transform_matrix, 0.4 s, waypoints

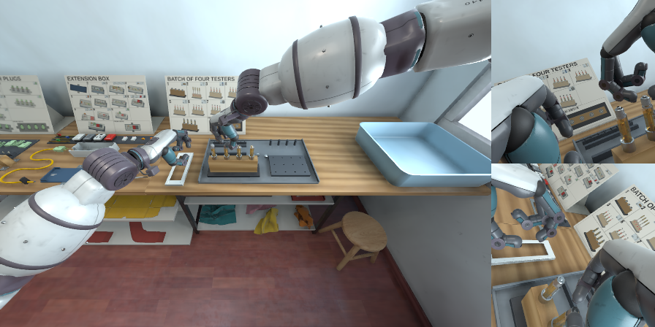R 720 77 155, 1 -1 -100, 72 69 0, 5, tips 24 40 133, 26 76 135, 9 54 93. L 703 217 134, 45 -39 -80, -85 7 -51, 10, tips 24 -36 133, 26 -80 135, 9 -54 93. Base. Head 0 45. Camera 232 0 543, 71 0 -71, 0 -100 0
right matrix: -0.692 0.722 0.007 0.720 0.722 0.692 -0.009 0.077 -0.011 -0.002 -1.000 0.155; gripper: 0.005; thumb: 0.024 0.040 0.133; index: 0.026 0.076 0.135; middle: 0.009 0.054 0.093
left matrix: -0.259 -0.855 0.450 0.703 -0.916 0.070 -0.394 0.217 0.305 -0.515 -0.801 0.134; gripper: 0.010; thumb: 0.024 -0.036 0.133; index: 0.026 -0.080 0.135; middle: 0.009 -0.054 0.093
base: 0.000 0.000 0.000
head: 0.000 0.786

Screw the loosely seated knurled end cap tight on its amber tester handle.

right matrix: -0.930 0.368 -0.003 0.722 0.368 0.930 0.008 0.077 0.006 0.006 -1.000 0.156; thumb: 0.024 0.039 0.133
left matrix: -0.258 -0.855 0.450 0.703 -0.917 0.070 -0.393 0.217 0.305 -0.514 -0.802 0.134; gripper: 0.011
